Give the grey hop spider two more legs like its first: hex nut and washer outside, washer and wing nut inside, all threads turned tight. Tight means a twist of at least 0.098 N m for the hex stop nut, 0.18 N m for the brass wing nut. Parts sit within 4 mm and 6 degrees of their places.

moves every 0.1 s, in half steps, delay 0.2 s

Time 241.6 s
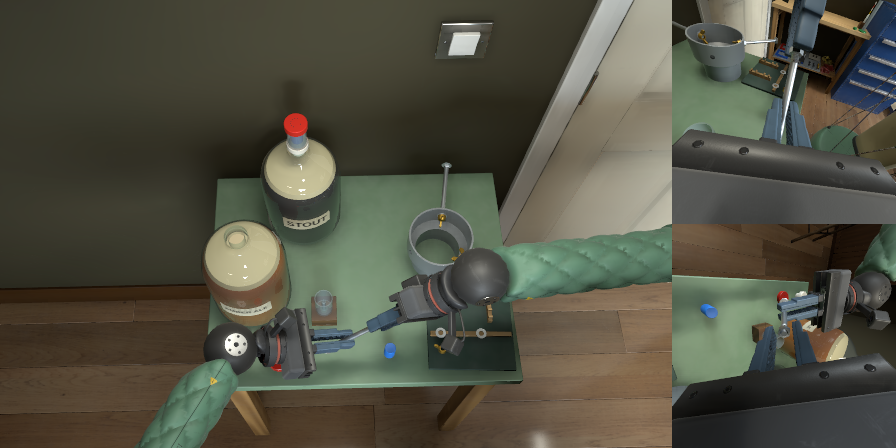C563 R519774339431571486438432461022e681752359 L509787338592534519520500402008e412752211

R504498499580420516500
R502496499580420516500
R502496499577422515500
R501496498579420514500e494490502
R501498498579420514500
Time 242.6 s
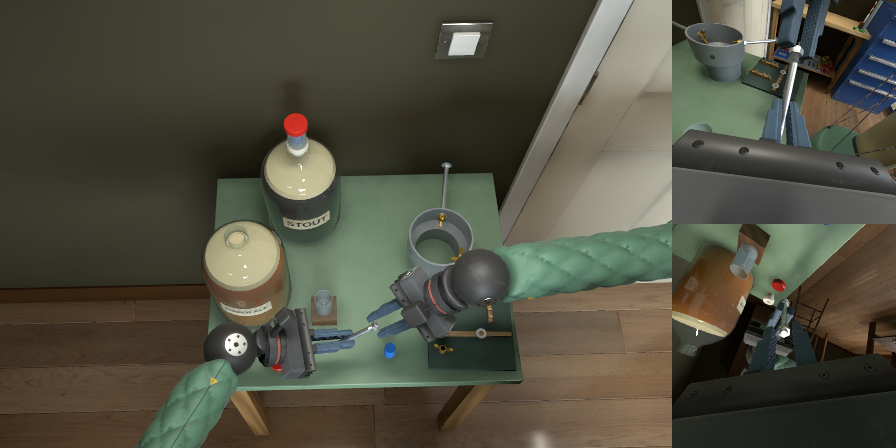C563 R519774340430570487560549437022e682747359 L509787338592534519520500402008e412752211

R501496498577422515500
R501496498580420516500
R502496499579420514500
R502496499577422515500e496496501
R501496498575424515500
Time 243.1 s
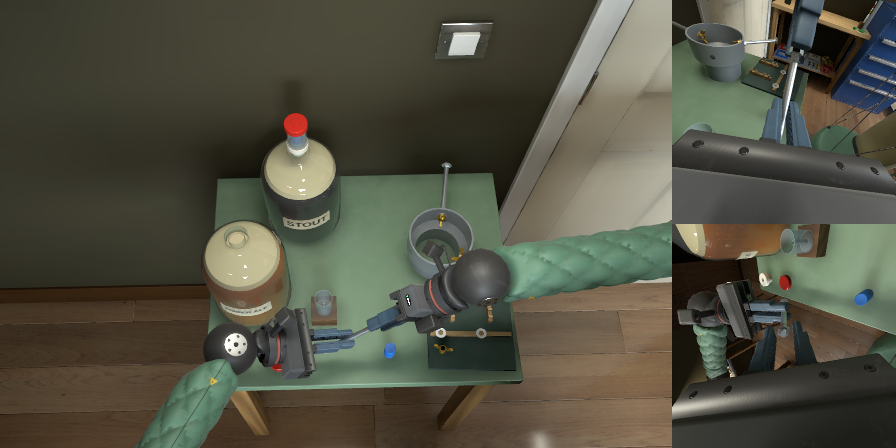C563 R519774339430570487564570533022e682745359 L509787338592534519520500402008e412753211

R503498497569430513500
R503500497542458508478
R502496499493508498500
R501496498454548491500
R501496498431570487500
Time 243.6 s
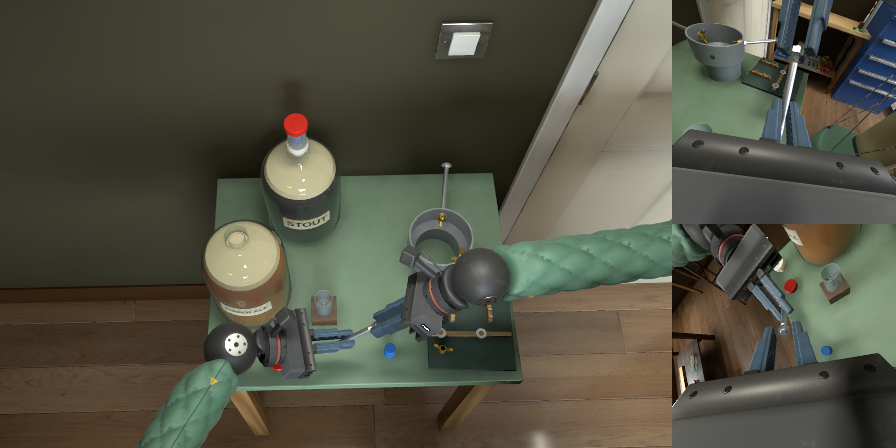C563 R519774340430570486518536592016e683743359 L509787338592534519520500402008e412752211

R503498497423578485500e492508500
R504498499421580486500
R502496499423578485500
R502496499423578485500
R501496498421582486500
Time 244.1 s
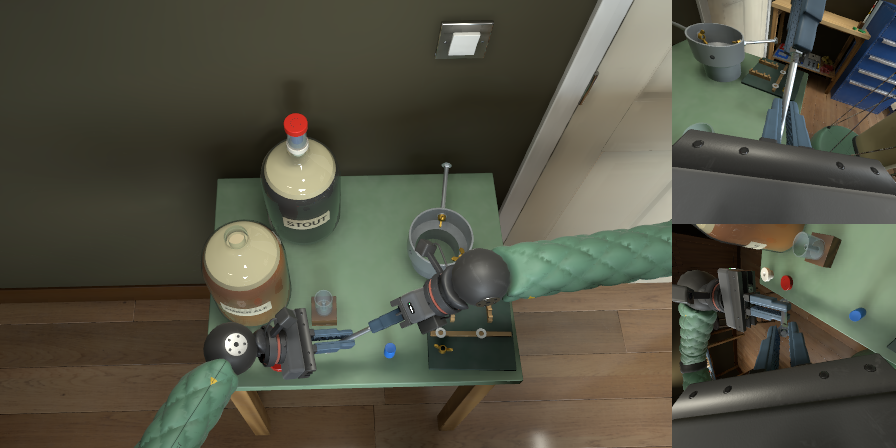C563 R519774339430570487563569535013e682744359 L509787338592534519520500402008e412753211

R501498498421580486500e494514500
R502498499423578487500
R502498499423580485500
R503498497423580485500
R502496499423580485500e492512500
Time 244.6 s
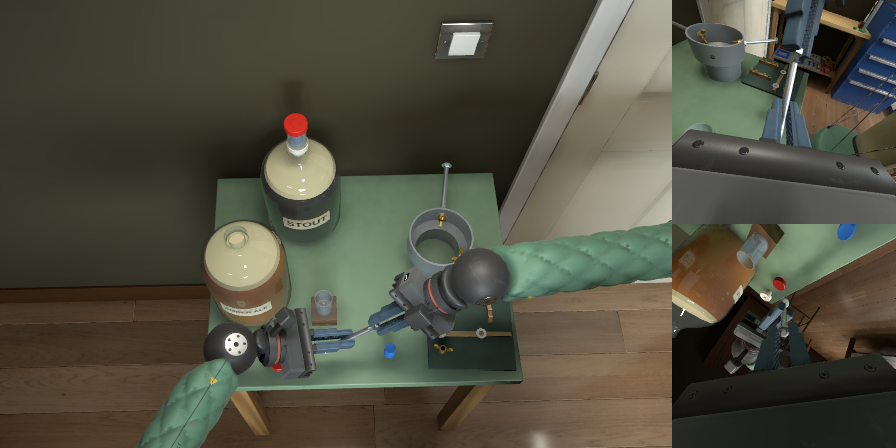C563 R518774340430570487562550440013e682746359 L509787338592534519520500402008e412752211

R502498499423580487500
R502496499421580486500
R503496497421580486500e496516499
R501496498423580485500
R501498498423580485500
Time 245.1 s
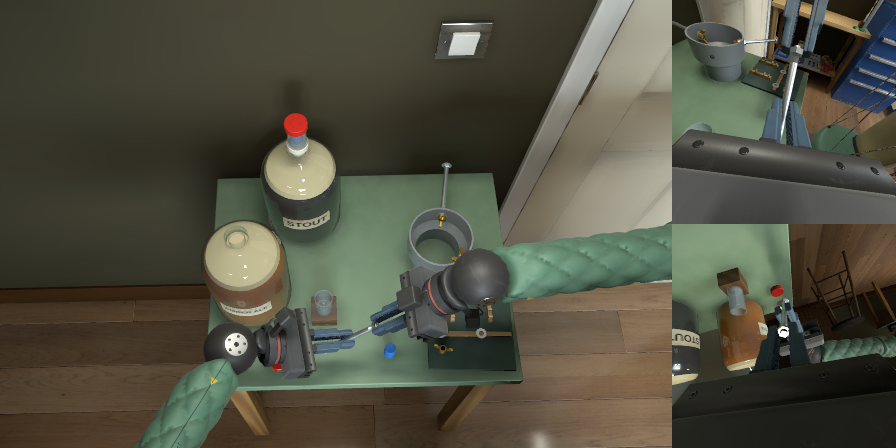C563 R518774340430571487502483401013e682749359 L509787338592535519520500402008e412753211

R501498498421580486500
R504498499421582486500e496514499
R504496499421580486500
R501496498423578485500
R501498498423578485500
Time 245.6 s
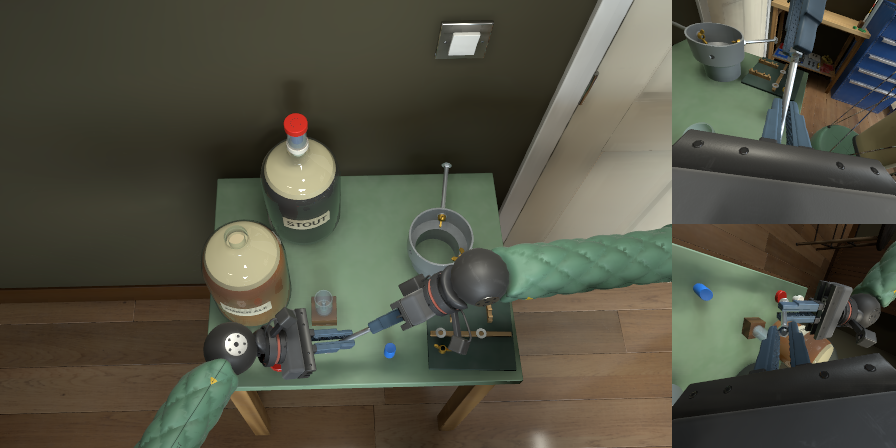C563 R518774339430570487440432458013e681752359 L509787338592534519520500402008e412753211

R501498498420582484500
R501498498420580484500e489514499
R501496498423578485500
R501496498430572487500
R503498497443560490500
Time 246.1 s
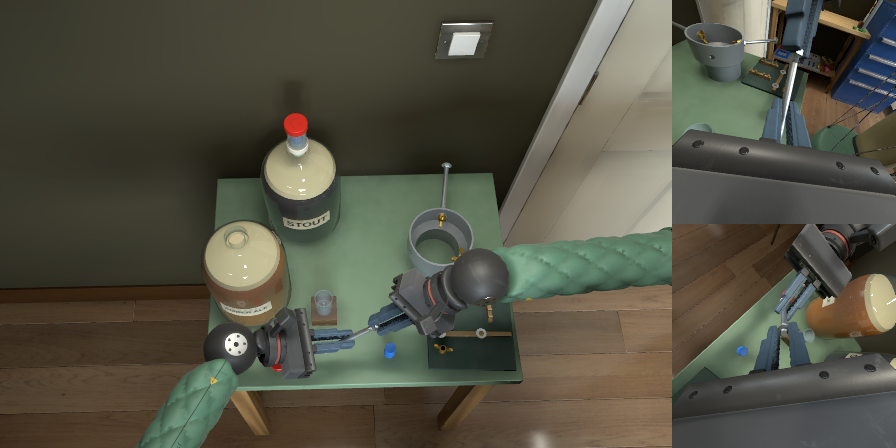C563 R518774339430570486435446554013e681755359 L509787338592534519520500402008e412753211

R502496499467532495500
hold
hold
R503498497500502500500
hold
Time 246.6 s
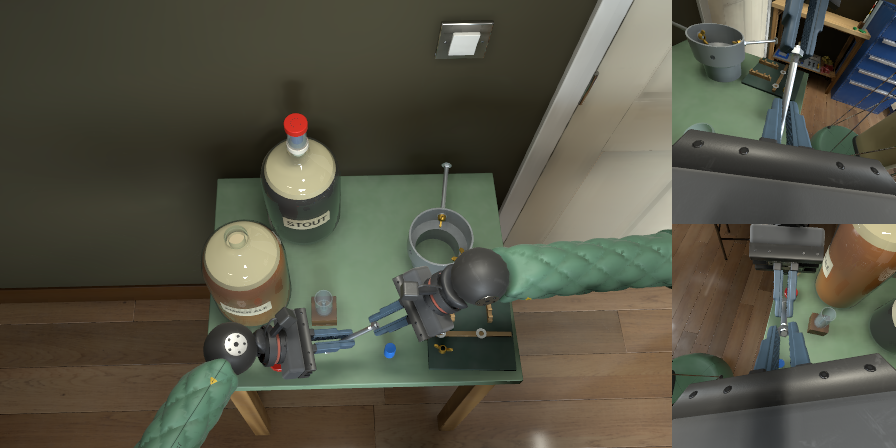C563 R518774340430570486462480590013e680758358 L509787338592534519520500402008e412752211

hold
R502496499526474505510
R502496499551450510509
R501496498567434514500
R503498497575424513500e497486503
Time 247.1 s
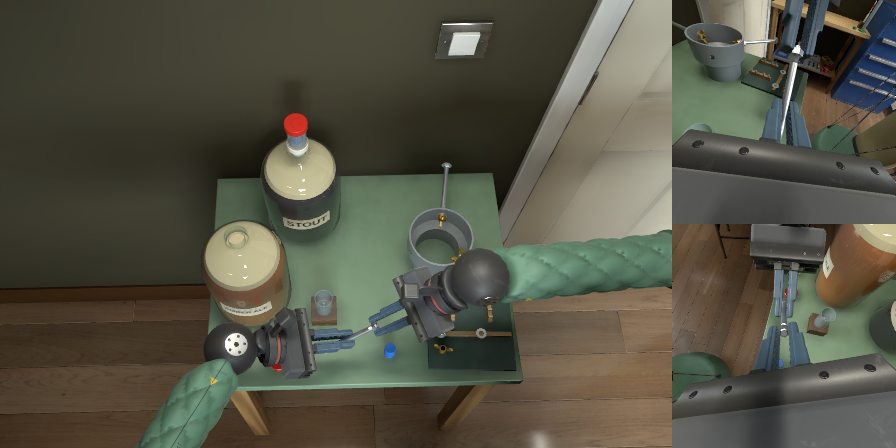C563 R518774339430570486457474586013e681757358 L509787338592534519520500402008e412753211

R504496499579420514500
R502494499580422516500
R501498498580420516500
R501498498577422515500e494490502
R502496499579420514500
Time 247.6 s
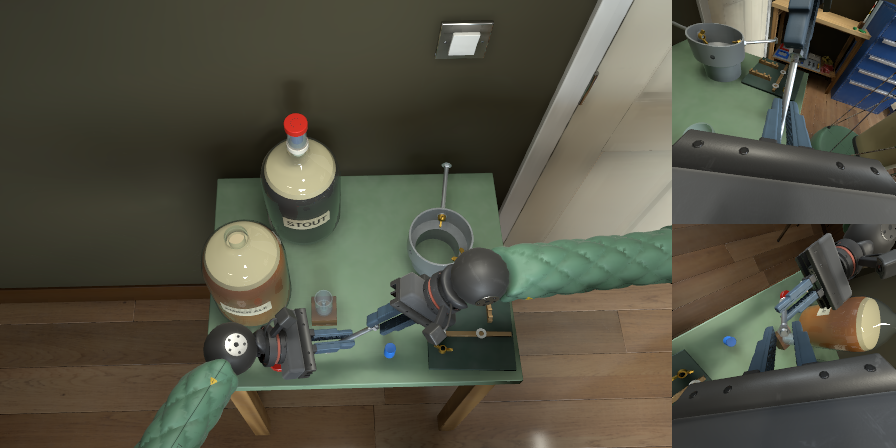C563 R518774340430570487428431511022e681754359 L509787338592534519520500402008e412753211

R504496499580420516500
R504498499580420516500
R502498499577422515500
R502496499580420516500e494490502
R501496498580420516500
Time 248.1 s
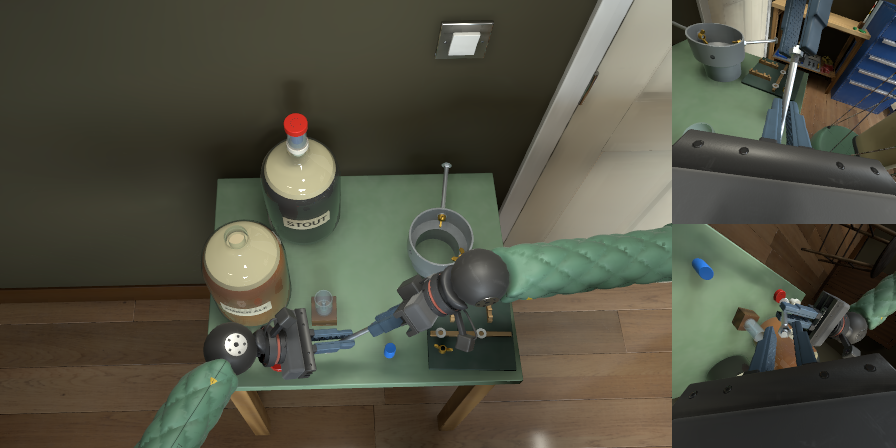C563 R518775339430571487463449422022e681751359 L509787338592534519520500402008e412752211

R503496497580420516500
R501496498579422514500
R502496499577422515500
R502496499579420514500e494492502
R504498499579420514500
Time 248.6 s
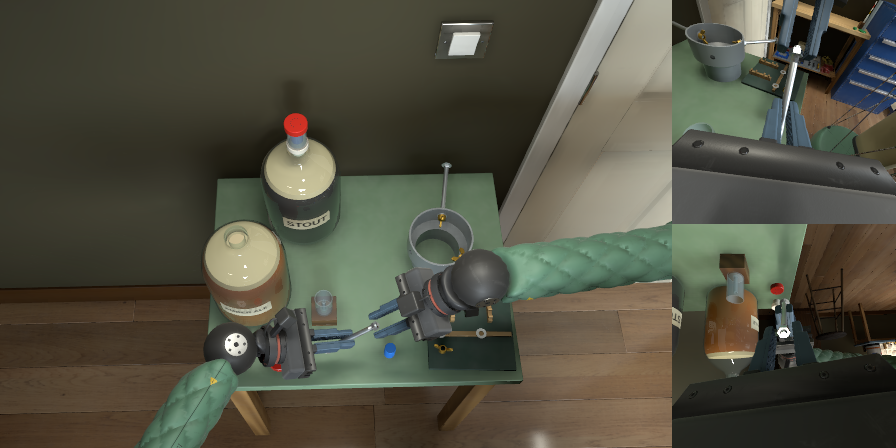C563 R518775339430570487533516407022e682748359 L509787338592534519520500402008e412753211

R503496497580420516500
R503496497577422515500
R502496499579420514500
R502496499580420516500e492496500
R501498498580420516500
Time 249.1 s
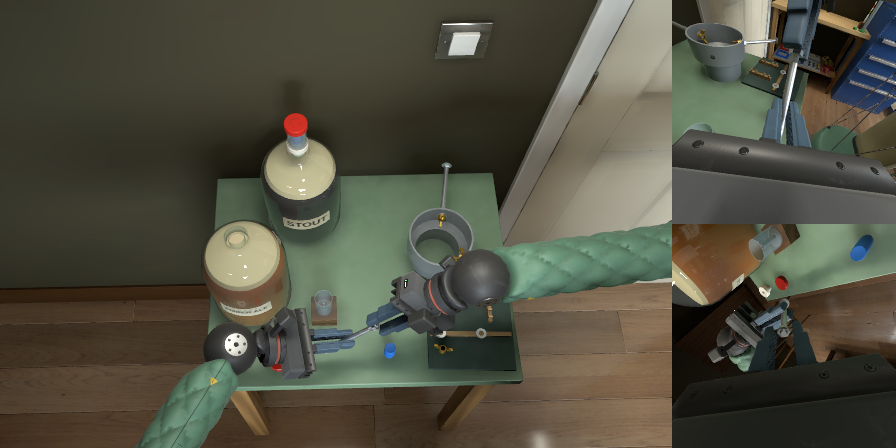C563 R518774339430570487571567480022e682746359 L509787338592534519520500402008e412753211

R503496497579422514500
R503498497579420514500
R502496499573426514500
R502498499562436513478
R502498499524476503500
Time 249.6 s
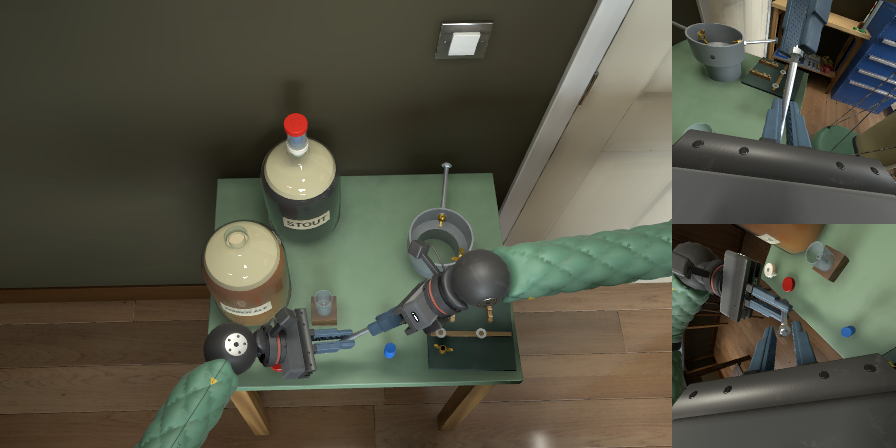C563 R518774339430570487542555572022e682744359 L509787338592534519520500402008e412752211

R501498498476526495500e490504501
R501496498440560488500
R501496498425576487500
R502496499423578485500e492510500
R502498499423578485500
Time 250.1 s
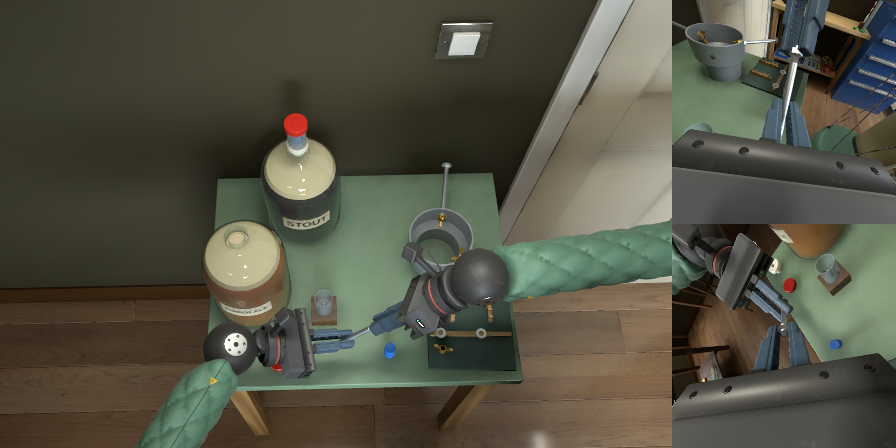C563 R518774339430570486537552577013e682744359 L509787338592534519520500402008e412752211

R502498499421580486500
R501498498423580487500
R502496499423580485500e492510500
R502496499423580485500
R501498498423580485500
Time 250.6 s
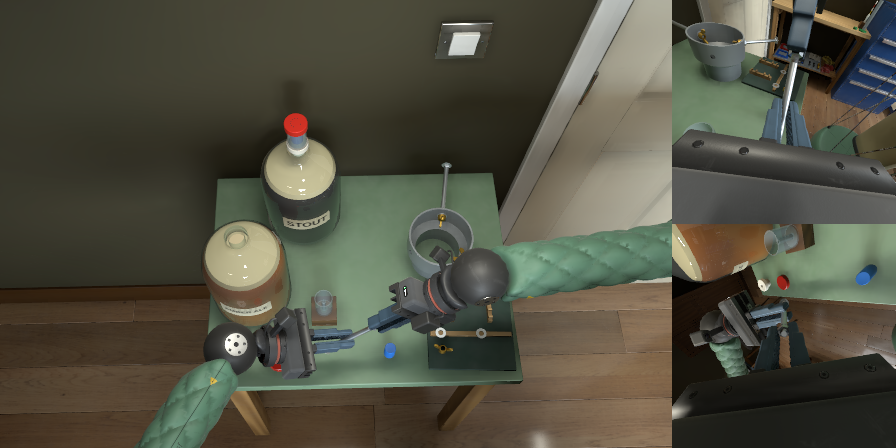C563 R518775340430570487572569487013e682746359 L509787338592534519520500402008e412752211

R501498498423580487500
R502498499423580487500e494514500
R502498499421580486500
R502496499421580486500
R501496498423580485500
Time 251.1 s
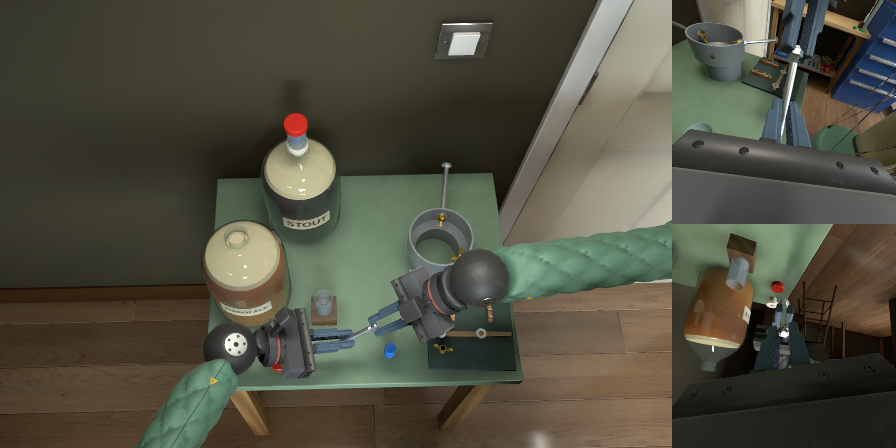C563 R518775340430571487538521410013e682748359 L509787338592534519520500402008e412753211

R501496498423580485500e494512500
R501498498423580485500
R502498499423580485500
R502498499421582486500
R502498499421580486500e496516499
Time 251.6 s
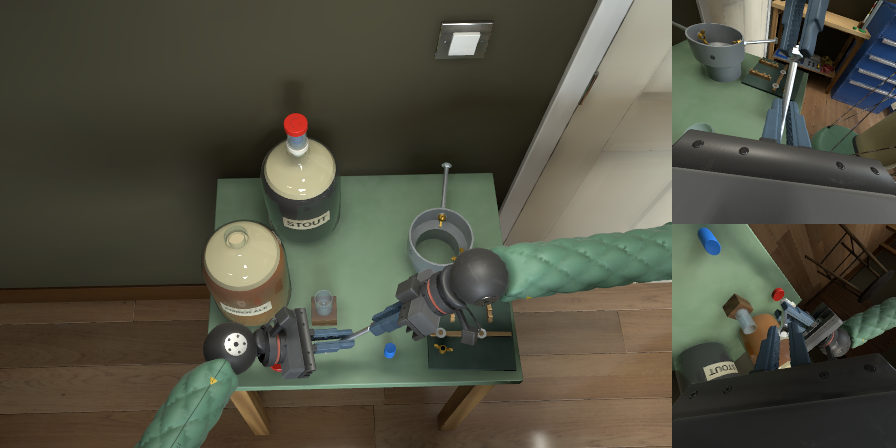C563 R518774339431571486468453417013e681750359 L509787338592534519520500402008e412752211

R501498498423580485500
R501496498422580483500
R501496498423580485500
R502498499421582486500
R502498499420582484500
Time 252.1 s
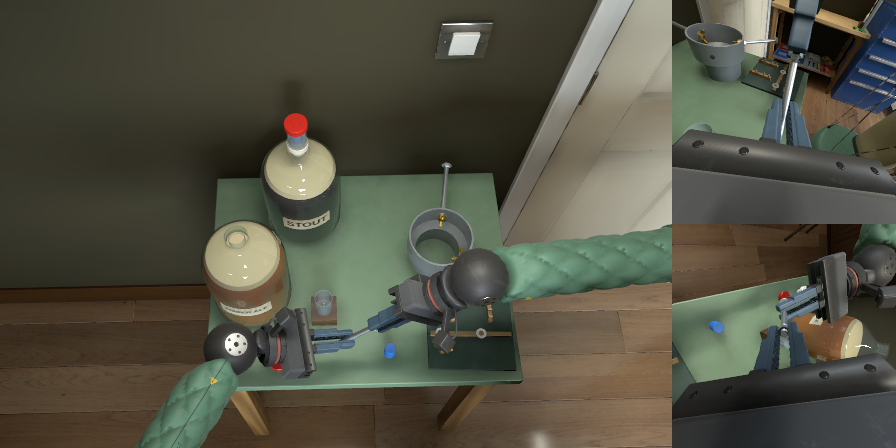C563 R518775339430571486428430503013e681753359 L509787338592534519520500402008e412753211

R502498499425576485500e489514499
R501496498434568488500
R501496498452548491500
R501496498478524496500
hold
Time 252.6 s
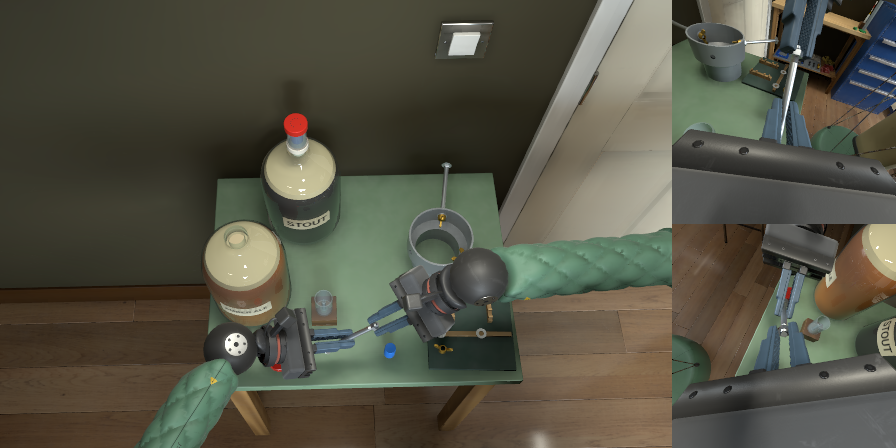C563 R518775340430570486454471584013e680757358 L509787338592534519520500402008e412752211

hold
R502498499504496501510
R502498499524476505509
R502498499549452511500
R503496497567434514500
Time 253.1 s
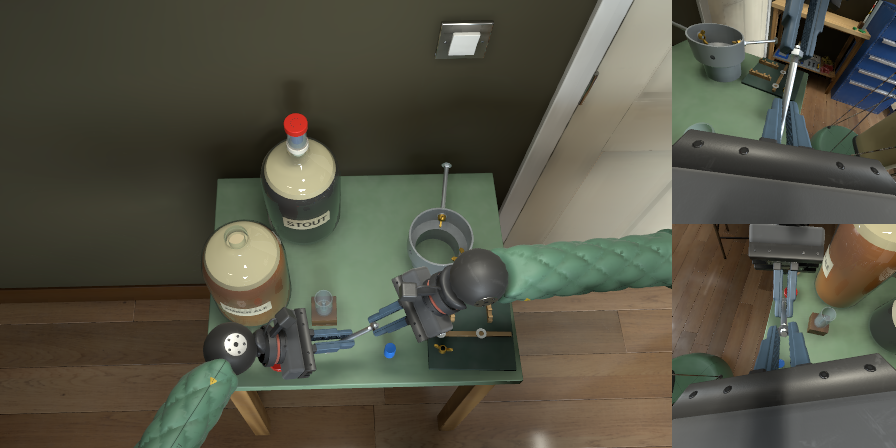C563 R518775339431571487461479590013e680757358 L509787338592534519520500402008e412753211

R503496497575424513500
R501496498577422515500e497484503
R502496499577420515500
R504496499577422515500
R504498499580420516500
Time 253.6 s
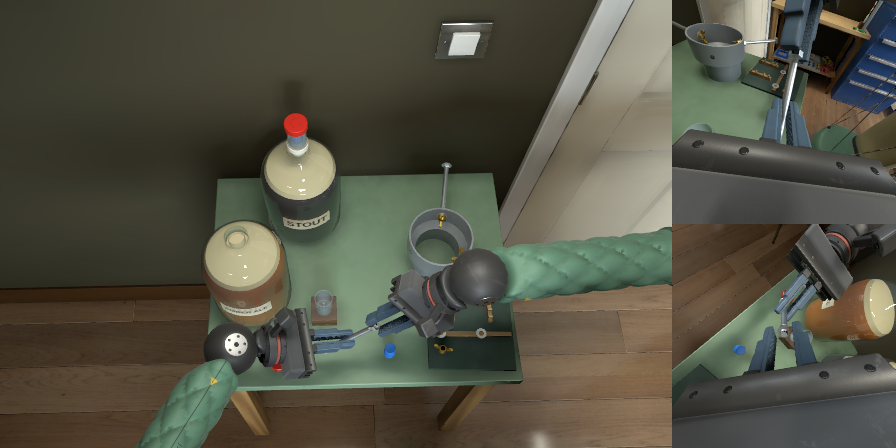C563 R518775339430571487429436530022e681754359 L509787338592534519520500402008e412753211

R503498497582420516500
R502496499580420516500
R502496499577420515500e494490502
R502498499579420514500
R501496498580422516500
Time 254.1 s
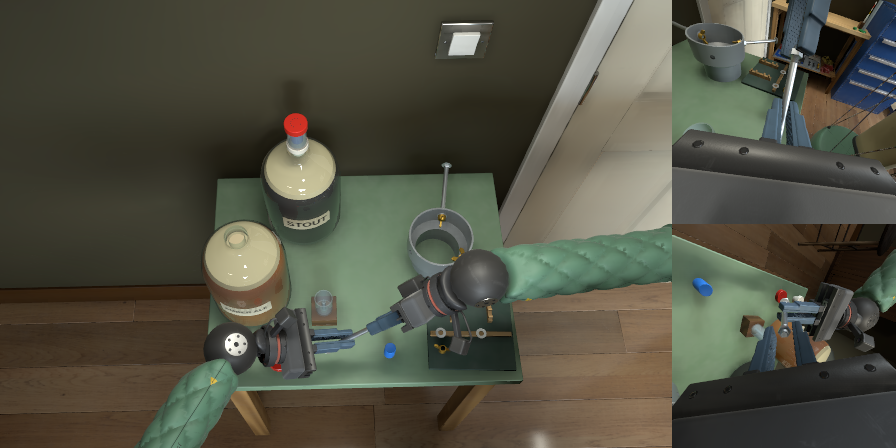C563 R518775339430571487452440436022e681751359 L509787338592534519520500402008e412753211

R503498497580420516500
R504496499577422515500
R502496499577420515500e494492502
R502496499577422515500
R501498498580422516500
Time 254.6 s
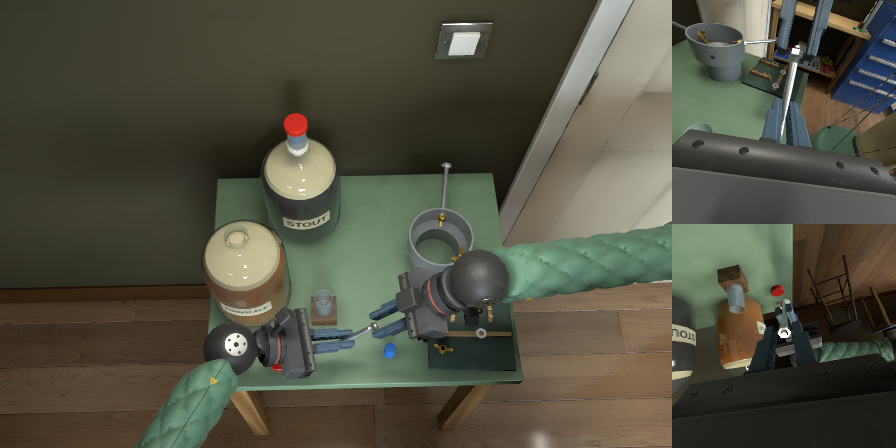C563 R518775340430571487520502402022e681749359 L509787338592534519520500402008e412752211

R503498497582418516500
R504498499577420515500
R502496499579420514500e494492502
R501498498579422514500
R501496498580420516500
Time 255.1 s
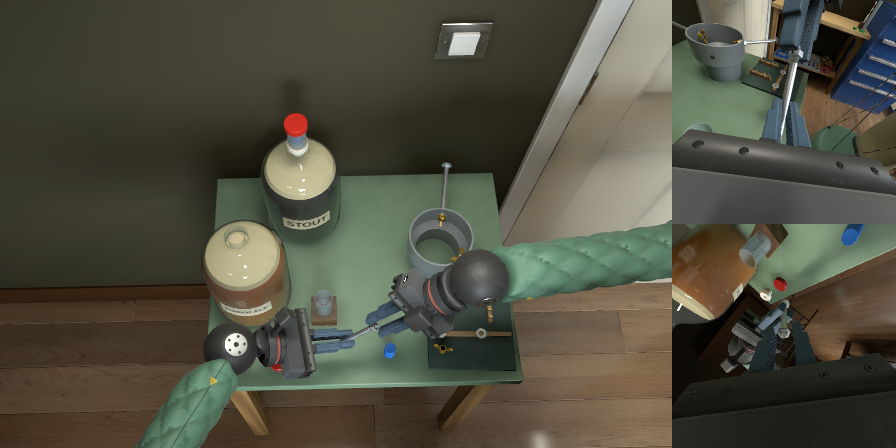C563 R518775340430570487569561462022e682746359 L509787338592534519520500402008e412753211

R503496497577420515500
R504496499579420514500
R502496499580420516500e496494501
R501498498573426514500
R501496498564436512478
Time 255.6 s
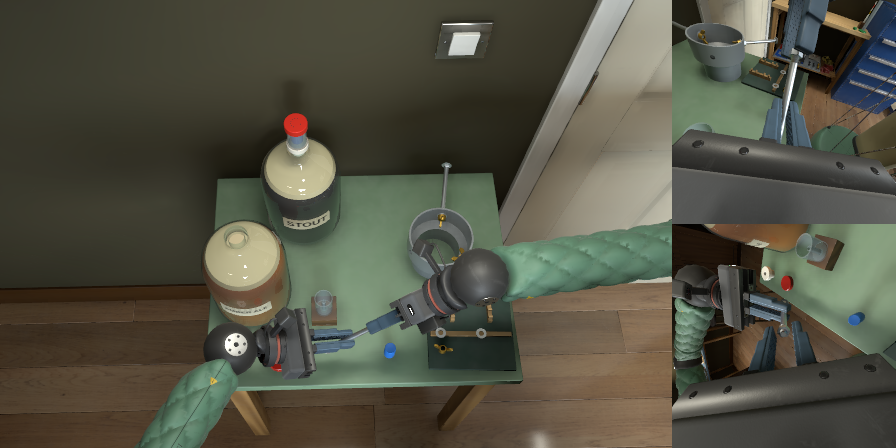C563 R518775340430570487552563558022e682744360 L509787338592534519520500402008e412753211

R503498497524478503500
R504498499476526495500
R504496499441560490500
R502496499425574487500
R502496499421580486500e492510500
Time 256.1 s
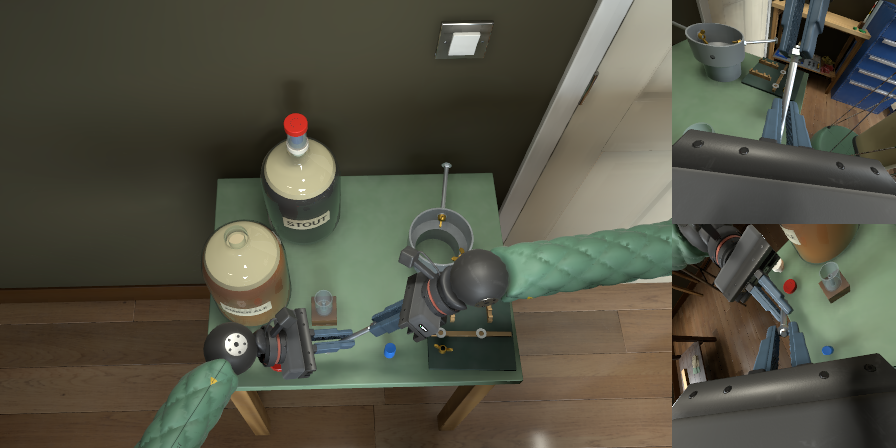C563 R518775339430570487526542587014e682743360 L509787338592534519520500402008e412752211

R502498499421580486500
R501498498421580486500
R502496499421580486500
R502496499423580485500
R502498499421582486500e494512500
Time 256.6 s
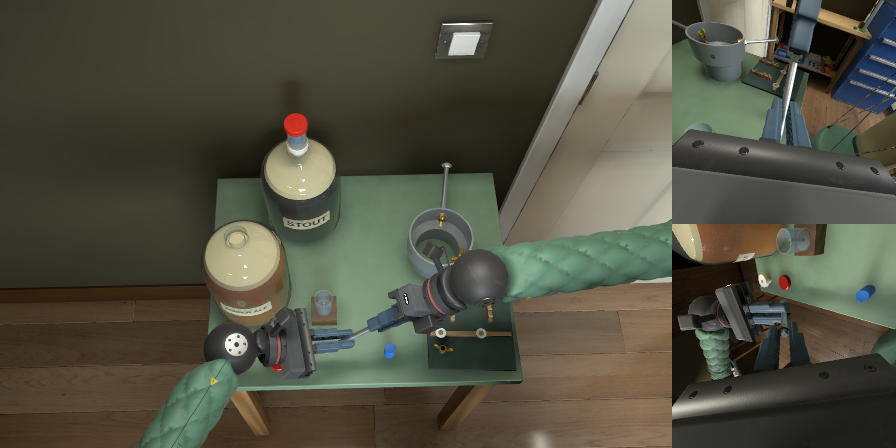C563 R518775339430570487570571508013e682745359 L509787338592535519520500402008e412753211

R504498499421582486500
R504498499423580485500
R502498499423580485500e492514500
R502496499421580486500
R502496499423580485500
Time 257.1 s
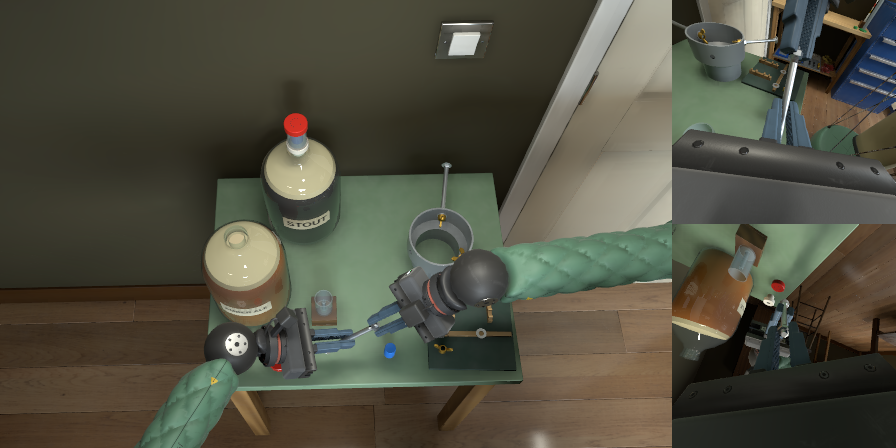C563 R518775339430571487550534420013e682747359 L509787338592535519520500402008e412752211

R502496499423580485500
R504498499423580485500e496514499
R504498499423580485500
R503498497421582486500
R501498498420582484500e494516500
